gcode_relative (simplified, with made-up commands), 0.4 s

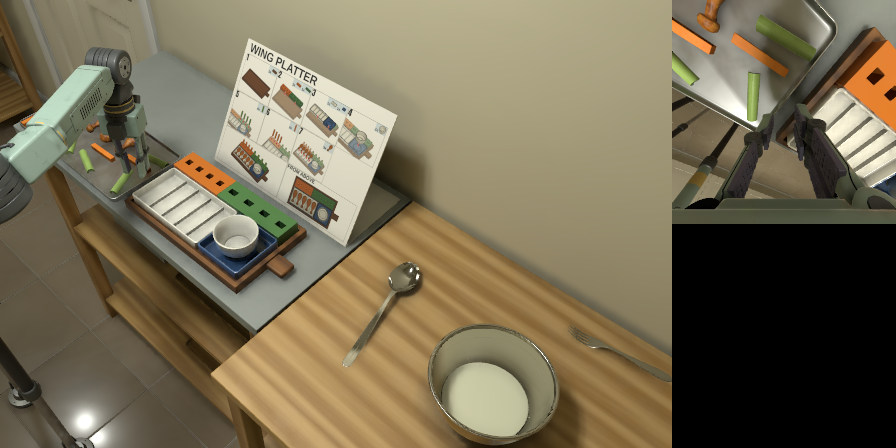R 531 -202 72, -7 -6 -100, 58 -82 1, 26. Base. Camera 28 -1244 1035, 51 45 -74, 66 -75 0

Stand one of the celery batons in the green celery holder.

G91 G1 X-1.7 Y42.7 Z-6.7 A-0.2 B0.5 C-7.4 S26.5
